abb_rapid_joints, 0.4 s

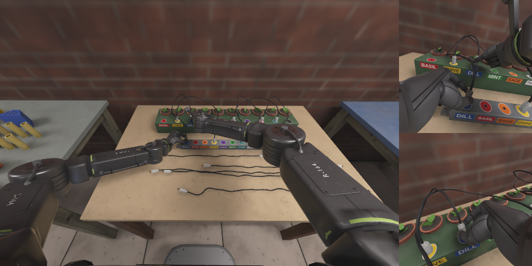R joints 75 7 -100 60 19 -45 147, 713 46 913, 46 60 -65, 80 -60 1, 3, tips 13 28 104, 13 49 105, 6 38 53, -9 36 47, -18 35 42. L joints 59 42 -91 96 -8 -32 147, 594 77 869, 31 -73 -60, -94 -34 -7, 2, tips 13 -30 104, 13 -51 106, 6 -38 53, -8 -36 47, -18 -35 43. Torso joints 739. Base. Camera 135 2 1408, 68 0 -73, 1 -100 0
T_ROB_R: MoveAbsJ [74.7,7.0,-100.1,59.8,18.7,-44.9,146.6], vmax, fine, tool0;
T_ROB_R: g_MoveTo 3.1;
T_ROB_R: Set_thumb [12.6,27.7,103.7];
T_ROB_R: Set_index [13.3,49.1,105.5];
T_ROB_R: Set_middle [5.6,37.7,52.7];
T_ROB_R: Set_ring [-9.0,36.3,46.7];
T_ROB_R: Set_little [-18.4,34.9,42.4];
T_ROB_L: MoveAbsJ [58.5,42.5,-91.4,96.1,-8.3,-31.6,147.2], vmax, fine, tool0;
T_ROB_L: g_MoveTo 2.2;
T_ROB_L: Set_thumb [12.8,-29.5,104.3];
T_ROB_L: Set_index [12.9,-50.8,105.9];
T_ROB_L: Set_middle [5.7,-37.9,52.5];
T_ROB_L: Set_ring [-8.5,-36.4,47.0];
T_ROB_L: Set_little [-18.4,-35.4,42.6];
Set_torso [738.5];
Set_base [0.0,0.0,0.0];

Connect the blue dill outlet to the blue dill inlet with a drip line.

T_ROB_R: MoveAbsJ [74.0,6.8,-100.1,59.3,17.8,-44.6,147.1], vmax, fine, tool0;
T_ROB_R: g_MoveTo 0.0;
T_ROB_R: Set_thumb [12.8,38.9,99.9];
T_ROB_R: Set_index [15.1,38.2,101.5];
T_ROB_R: Set_middle [5.6,37.8,52.7];
T_ROB_R: Set_ring [-9.1,36.5,46.4];
T_ROB_R: Set_little [-17.8,34.1,43.1];
T_ROB_L: MoveAbsJ [57.4,42.2,-90.9,95.2,-9.4,-31.0,147.5], vmax, fine, tool0;
T_ROB_L: g_MoveTo 0.0;
T_ROB_L: Set_thumb [12.6,-41.2,100.2];
T_ROB_L: Set_index [14.9,-38.4,101.5];
T_ROB_L: Set_middle [5.7,-38.0,52.5];
T_ROB_L: Set_ring [-8.6,-36.6,46.9];
T_ROB_L: Set_little [-18.1,-35.5,42.7];
Set_base [-0.1,-0.1,0.0];
